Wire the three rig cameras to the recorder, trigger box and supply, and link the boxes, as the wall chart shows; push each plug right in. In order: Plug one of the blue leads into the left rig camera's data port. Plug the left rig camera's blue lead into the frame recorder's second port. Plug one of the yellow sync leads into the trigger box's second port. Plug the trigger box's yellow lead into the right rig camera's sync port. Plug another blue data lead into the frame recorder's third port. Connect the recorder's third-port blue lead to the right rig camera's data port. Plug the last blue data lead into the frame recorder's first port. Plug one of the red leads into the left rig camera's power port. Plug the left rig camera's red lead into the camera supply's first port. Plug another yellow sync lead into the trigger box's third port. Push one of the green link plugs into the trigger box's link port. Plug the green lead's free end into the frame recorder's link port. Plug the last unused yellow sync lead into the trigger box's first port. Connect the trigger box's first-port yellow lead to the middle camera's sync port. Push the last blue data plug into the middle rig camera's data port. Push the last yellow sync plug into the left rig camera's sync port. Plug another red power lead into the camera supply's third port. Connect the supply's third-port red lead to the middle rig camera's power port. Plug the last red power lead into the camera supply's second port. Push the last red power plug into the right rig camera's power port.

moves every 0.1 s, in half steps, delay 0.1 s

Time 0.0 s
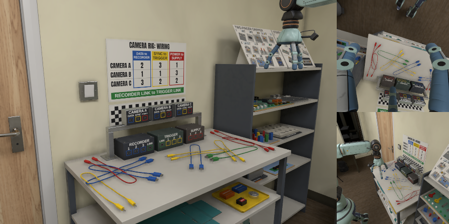C512 R623507519500600500410500456142t500418647i571541647m429541647e661452440

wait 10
B502501501
B506505503
B513511507
B519517510
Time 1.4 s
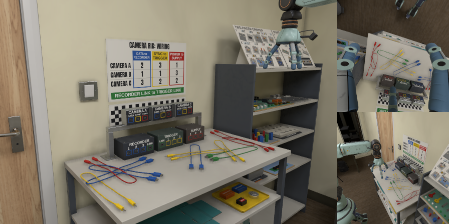C512 R621507519500600500410500456142t500418647i571541647m429541647e660452440

B525521513
B530526516
B534529518
B537532520
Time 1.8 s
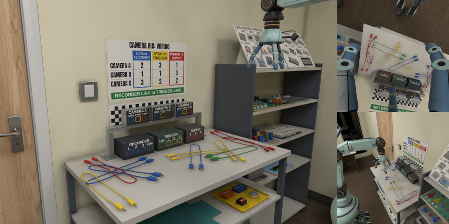C512 R606507522500600500412500453142t500418647i571541647m429541647e646452445

B540535522
B542537523
B542537522
B542536522
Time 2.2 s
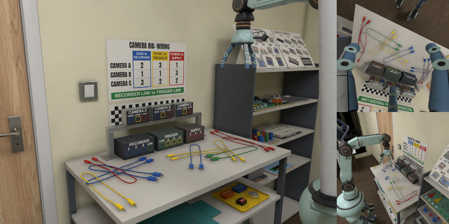C512 R574507527500600500416500446142t500418647i571541647m429541647e624452452

B541536523
B539534521
B537532520
B532527517
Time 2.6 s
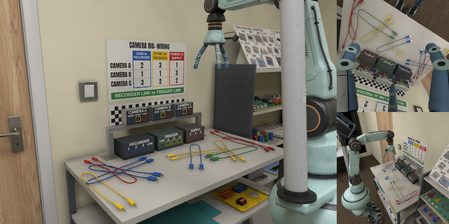C512 R545507529500600500419500441142t500418647i571541647m429541647e600452458

B528524515
B523519512
B517514509
B511509506
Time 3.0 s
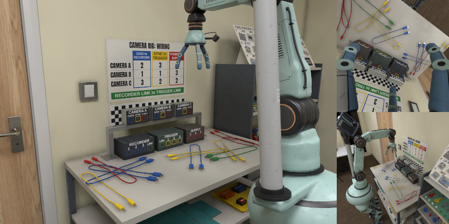C512 R527508530500600500422500437142t500418647i571541647m429541647e583452461

B504504503
hold
hold
hold
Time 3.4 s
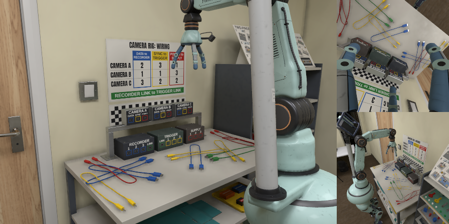C512 R524507530500600500423500437142t500418647i571541647m429541647e579452462

hold
hold
hold
hold
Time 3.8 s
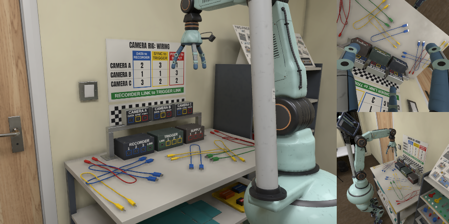C512 R524507530500600500422500437142t500418647i571541647m429541647e579452462

R500502500
R500512500e500512500
R500524500e500526500
R502534499e498542501
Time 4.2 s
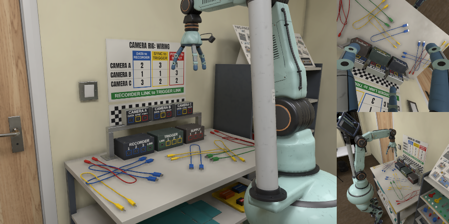C512 R524510530500600499423500437142t500418647i571541647m429541647e579453462

R502538496500500500500e498546501
R502548499e500548500
R498548501e500546500
R498544501e500544500
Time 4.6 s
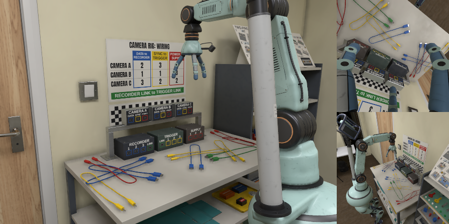C512 R524519530500600499423500437142t500418647i571541647m429541647e579462462

R498542501e500542500
R500536500e500540500
R500538500e500540500
R500542500e500540500
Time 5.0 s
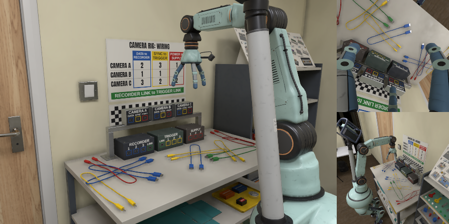C512 R524527530500600499423500437142t500418647i571541647m429541647e579472462

R498540501e500540500
R498540501e500540500
R500542500e500540500
R501542502e500540500
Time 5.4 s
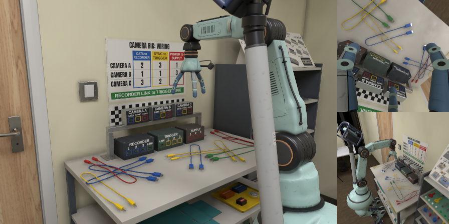C512 R524537530500600499423500437142t500418647i571541647m429541647e579481462

R501540502e498540501
R498542501e500540500
R498542501e500540500
R500540500e500540500
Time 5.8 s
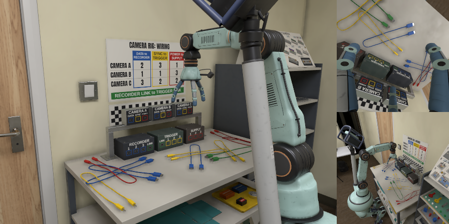C512 R524547530500600499423500437142t500418647i571541647m429541647e579489462

R500538500e500542500
R500536500e500542500
R500532500e500544500
R502520499e502534499
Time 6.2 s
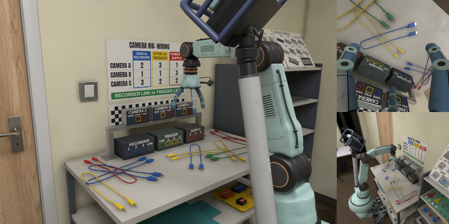C512 R524554530500600500423500437142t500418647i571541647m429541647e579498462

hold
hold
hold
R500504500500500500500
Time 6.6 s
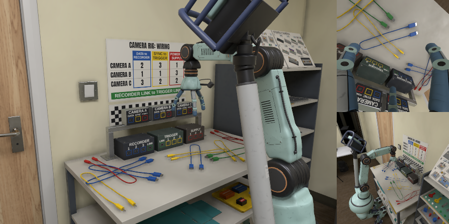C512 R524556530500600500423500437142t500418647i571541647m429541647e579503462

hold
E499500
E485498
E458494
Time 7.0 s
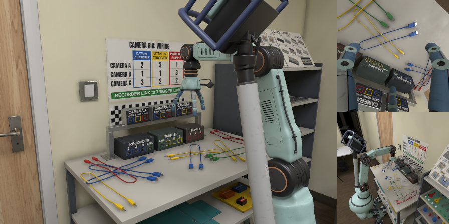C512 R524556530500600500423500437142t500418647i571541647m429541647e579502462

E427490
E406488
E406488
E429491
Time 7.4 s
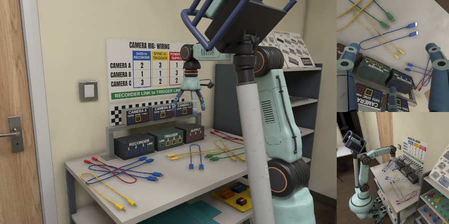C512 R524556530500600500423500437142t500418647i571541647m429541647e579502462

hold
hold
hold
hold
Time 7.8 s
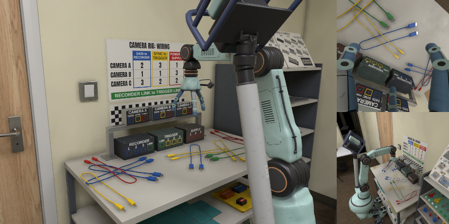C512 R524556530500600500423500437142t500418647i571541647m429541647e579502462

hold
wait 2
R480512491501498494500t500512500i490494500m510494500
R457528483502498488500
R428548473505496480500t500510499i491495499m509495499
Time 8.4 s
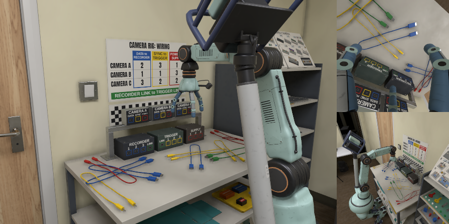C512 R521558528503600500423503436133t500425647i565537647m435537647e578503463

R408562464509494473500t500507499i491495499m509495499
R393570458514492471500t500506500i490495500m510495500
R392572455519490474500t500506500i490494500m510494500
R395572454522488478500t500506500i489494500m511494500
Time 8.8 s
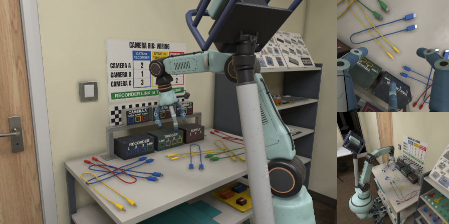C512 R501572521523597509429524434109t500435647i553531647m447531647e564508469

R395574454524486482500t500507500i490494500m510494500
R395574454528486484500t500508500i490494500m510494500
R397574455530484487500t500508500i490494495m510494495
R417566464525486493500t500509500i490494491m510494491
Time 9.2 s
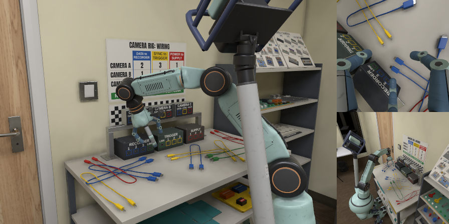C512 R481586512535590527439544434087t500443647i542524647m458524647e543520468

R445558476518490496500t500509500i488493487m512493487
R474542490510494499500t500511496i490494491m510494491
R490528497t500512492i490494495m510494495
R500512500t500512489i491495499m509495499
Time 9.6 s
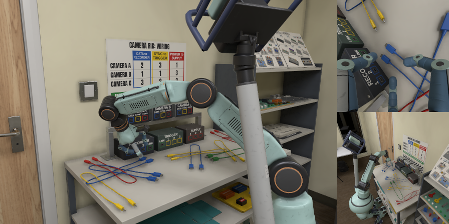C512 R468598507536583543447556436056t500455646i527516634m473516634e530529464

Rt500513490i490494499m510494499
Rt500509494i495497500m505497500
Rt500507497i496497499m505497499
Rt500505500
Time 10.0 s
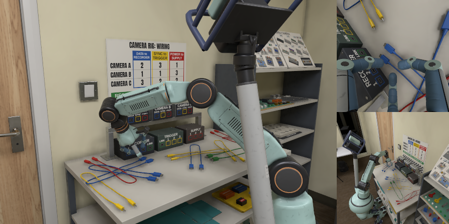C512 R468600507536583543447556436029t500472633i517510633m483510633e530529464

Rt500505500i498499500m502499500
Rt500506500
Rt500506499
Rt500502499i497499499m503499499
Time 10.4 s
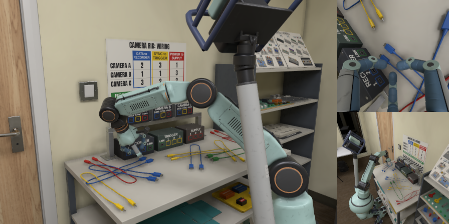C512 R468600507536583543447556436022t500478633i515508633m485508633e530529464

Rt500503500i499500500m500501500
Rt500503499i495497497m504497497
Rt500502500i501500500m499500500
Ri502501501
Rt500500501
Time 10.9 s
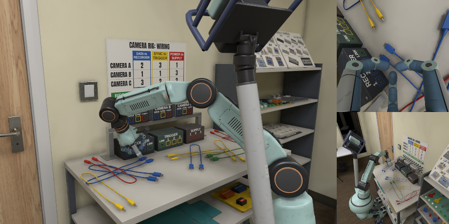C512 R468600507536583543447556436014t500483632i512507631m488507631e530529464

hold
R500502500
R506508506
R515514511
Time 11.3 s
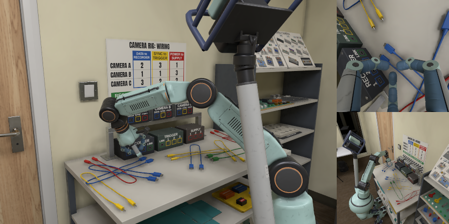C512 R468600507536583543447556436017t500483633i515508633m486508632e530529464

R522524517502502501500
R528532523
R527536522
R522534517
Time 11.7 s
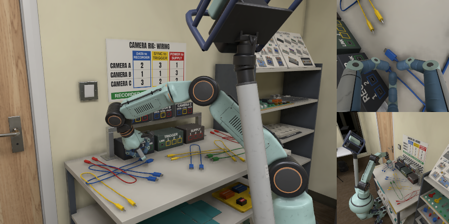C512 R474606511536583543446556437017t500483633i515508633m486508632e532528466

R513528510
R506524506
R502516504
R502510501
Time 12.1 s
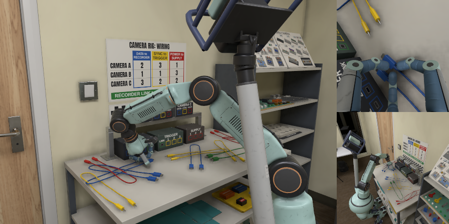C512 R476612513536583543446556437017t500483633i515508633m486508632e533528468

R500504500
hold
Rm499501501
hold
hold
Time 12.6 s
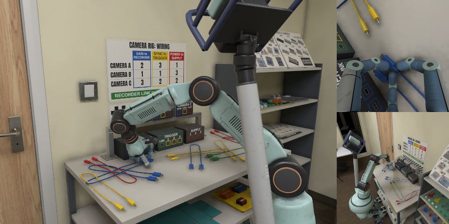C512 R476613513536583543446556437017t500483633i515508633m486508632e533528468

R500502500
R500504500
hold
R500504500i500501500
Rm499502501
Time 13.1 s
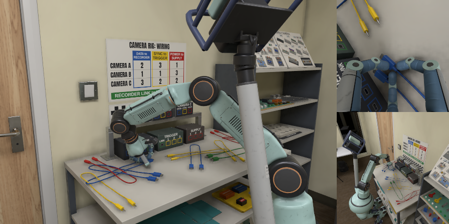C512 R476613513536583543446556437017t500483633i515508633m485508633e533528468

hold
hold
R501504503t500505500i496499500m505498500
hold
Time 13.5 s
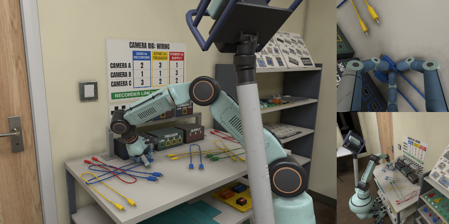C512 R476613513536583543446556437017t500483633i515508632m485508633e533528468

R501506503t500505500i496498501m505498500
R502506501t500505500i496498501m505497500
R502508501t500500499i499500500m502499499
Rt500503498i496498497m505497496
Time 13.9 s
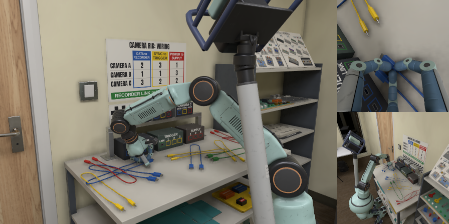C512 R476613513536583543446556437009t500488633i511506634m489506634e533528468

Rt500505497i494497496m507497495
Rt500505498
Ri494498497m507497496
hold
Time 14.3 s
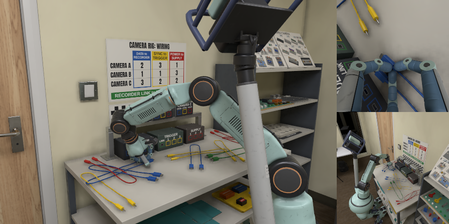C512 R476613513536583543446556437008t500489631i511505633m489506633e533528468

R501504503
R501500503
R502492501
R502484501
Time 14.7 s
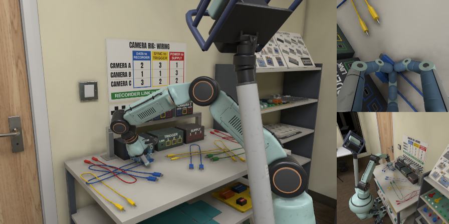C512 R476613513536583543446556437003t500492630i509505632m491504632e533528468

R500472500t500502499i494498496m506497496
R500466500
R500470500m507497496
R500480500i494497496
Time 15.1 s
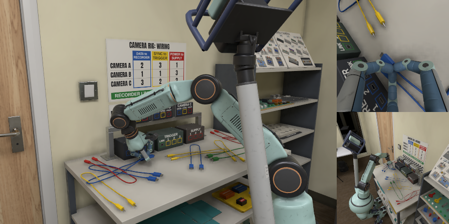C512 R476607513536583543446556437002t500493630i509504632m491504632e534526467

R500490500
Rt500502500
hold
hold
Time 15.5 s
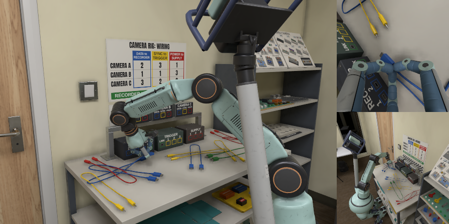C512 R476605513536583543446556437002t500493630i509504632m492504633e535525467

hold
hold
R500490500
R500476500497498501500
R498460503495488502500
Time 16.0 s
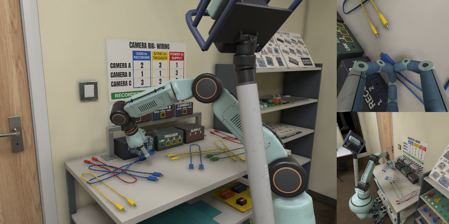C512 R476603513536583543446556437002t500493630i509504632m492504633e535525467

R498450508489474503500
R496448511485458506500
R495448513485446506500
R495450513487440506500
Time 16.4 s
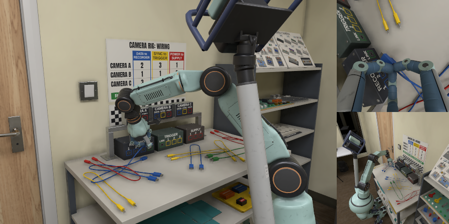C512 R475593515523588542462548421001t500493630i509504632m492504633e542520467

R494448515489438507500
R493448517495436509500
R493450517500436509500
R493452517505438507500
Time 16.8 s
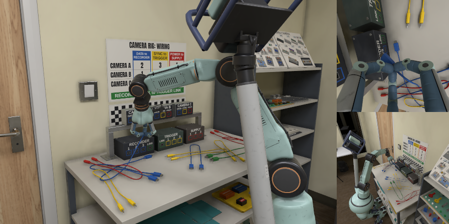C512 R473582519498591542501542409001t500493630i509504632m492504633e555511465

R492452518509438508500
R490452522517438507500
R488456521521440507500
R486468520519452506500
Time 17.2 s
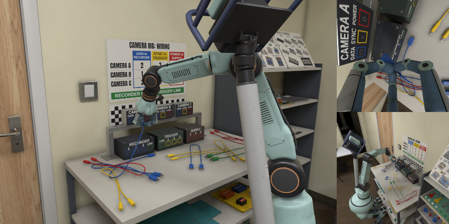C512 R470571523473586543539551423002t500493630i509504632m492504633e566506464

R485480522515464506500
R484494523510478503500
R484508521
R487512515502498501500
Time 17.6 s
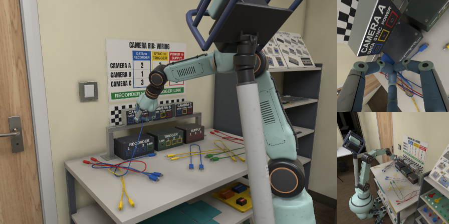C512 R466568528461581543553559439002t500493630i509504632m492504633e570505463

R491508511
R497504505
hold
hold
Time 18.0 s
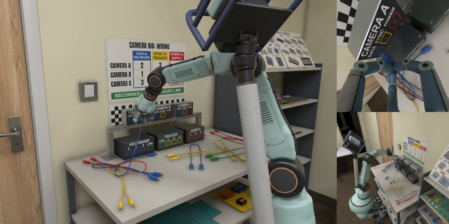C512 R465570530460581544553559439002t500493630i509504632m492504633e568506464

hold
R493504505502498501500
R487506511503494502500
R487504511
R493502505
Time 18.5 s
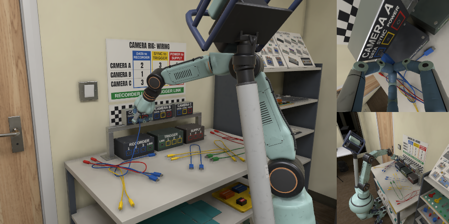C512 R463570531458580544554560442002t500493630i509504632m492504633e567506465

R495502502500498500500
R495504502
R495506502
R496506500
